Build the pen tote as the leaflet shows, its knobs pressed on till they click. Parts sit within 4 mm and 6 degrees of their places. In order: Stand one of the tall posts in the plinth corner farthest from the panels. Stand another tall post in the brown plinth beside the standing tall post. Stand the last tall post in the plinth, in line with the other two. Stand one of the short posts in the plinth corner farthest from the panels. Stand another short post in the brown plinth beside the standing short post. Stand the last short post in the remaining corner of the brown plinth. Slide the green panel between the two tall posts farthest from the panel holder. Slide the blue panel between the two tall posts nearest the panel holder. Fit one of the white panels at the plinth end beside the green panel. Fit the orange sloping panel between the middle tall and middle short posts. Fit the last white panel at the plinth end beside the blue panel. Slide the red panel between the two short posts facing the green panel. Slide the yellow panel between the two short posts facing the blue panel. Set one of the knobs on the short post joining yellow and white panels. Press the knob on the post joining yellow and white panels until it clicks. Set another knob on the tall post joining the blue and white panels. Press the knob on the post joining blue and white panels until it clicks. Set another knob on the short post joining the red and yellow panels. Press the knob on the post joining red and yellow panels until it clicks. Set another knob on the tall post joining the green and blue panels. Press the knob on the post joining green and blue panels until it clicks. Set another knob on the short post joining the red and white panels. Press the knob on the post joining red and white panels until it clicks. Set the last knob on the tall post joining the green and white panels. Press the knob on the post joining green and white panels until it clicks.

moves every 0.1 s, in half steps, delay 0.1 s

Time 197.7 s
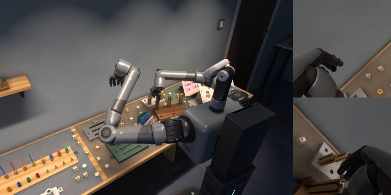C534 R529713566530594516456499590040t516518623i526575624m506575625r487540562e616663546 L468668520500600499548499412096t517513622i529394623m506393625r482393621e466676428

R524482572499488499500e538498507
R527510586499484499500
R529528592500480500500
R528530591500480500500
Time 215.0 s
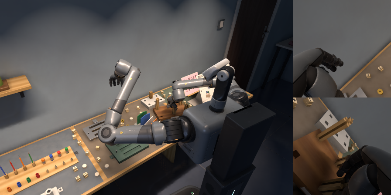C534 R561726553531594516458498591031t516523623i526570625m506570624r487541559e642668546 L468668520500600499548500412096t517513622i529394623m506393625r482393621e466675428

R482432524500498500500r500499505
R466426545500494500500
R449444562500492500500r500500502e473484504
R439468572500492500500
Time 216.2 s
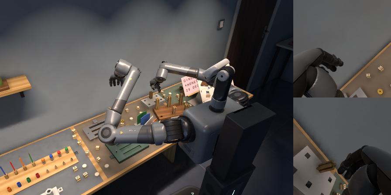C534 R528712592528594520441501581042t516517623i526576625m506576624r487540567e617663546 L468668520500600499548500412096t517513622i529394623m506393625r482393621e466675428

R460534551501494501500
R479532527
R491520508
hold
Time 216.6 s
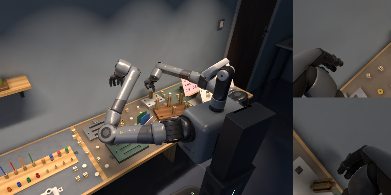C534 R519718603527594521437501578042t516517623i526576625m506576624r487540567e605666542 L468668520500600499548500412096t517513622i529394623m506393625r482393621e466675428

hold
hold
R501510501t501505500i500495500m500495500
R500520503
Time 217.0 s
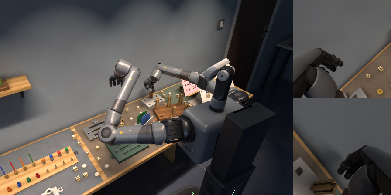C534 R518719603526594521437500578042t516517623i526576625m506576624r487540567e604667542 L468668520500600499548500412096t517513622i529394623m506393625r482393621e466675428

R499532501501498501500m500495500
R500538500t500504500i500495500m500495500
R501536499i500495500m500495500
R500526500t500503500m500495500
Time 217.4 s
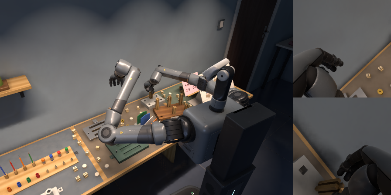C534 R518725604526594522436499577032t517522623i526570625m506570624r487540567e604669541 L468668520500600499548500412096t517513622i529394623m506393625r482393621e466675428

Rt500503500i500495500m500495500
R499504499t500503500i500495500m500495500
Rt500503500i500495500m500495500
Rt500504500i500495500m500495500
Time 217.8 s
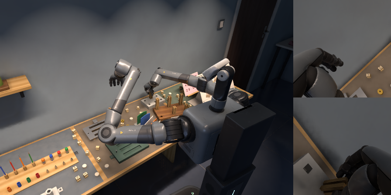C534 R518729604526594522436499577022t517525623i525564625m506564625r487540567e604671541 L468668520500600499548500412096t517513622i529394623m506393625r482393621e466675428

Rt500499500i500499500m500495500
Rt501510498i500495498m500496498r500500499
Rt502523493i499490496m500491495r500500497
Rt503533488i499485495m500488493
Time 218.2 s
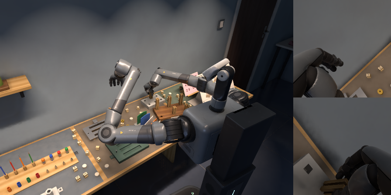C534 R518729604526594522436499577019t517525623i525562625m506560625r487540566e603671541 L468668520500600499548500412096t517513622i529394623m506393625r482393621e466675428

R501496501t503531488i499485494m500487493r500500497
R501486501t504531488i499483494m500486493r500500497
R500472500t503527490i499484494m500487494r500500497
R500460500t503521494i499488496m500490496r500500497
